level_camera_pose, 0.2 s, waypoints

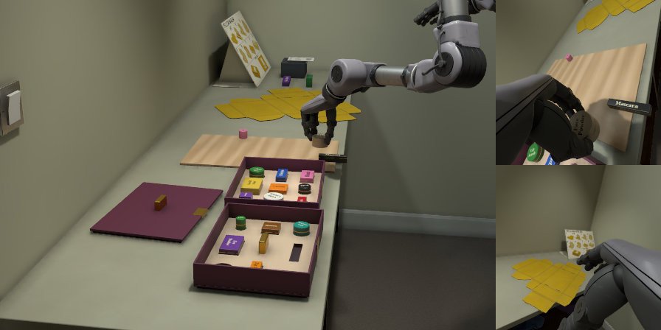R 581 342 2276, -56 82 7, -42 -36 83, 96, tips 15 -12 123, 26 105 124, 5 106 125, -16 106 122, -40 102 103. L 198 574 1854, 0 100 -1, 63 -1 -78, 38, tips 14 -20 125, 23 -73 126, 5 -72 125, -12 -42 57, -27 -38 53. Base. Camera 676, 0 33 94, 100 0 0
R645586819444582507458464583096t500500500i500500500m500500500r500500500l500500500 L549644714500600499563499422038t500500500i500500500m500500500r500500500l500500500 B500500500

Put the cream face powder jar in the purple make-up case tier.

L547643708500600500549500413023t501490499i500506499m500504499r500499499
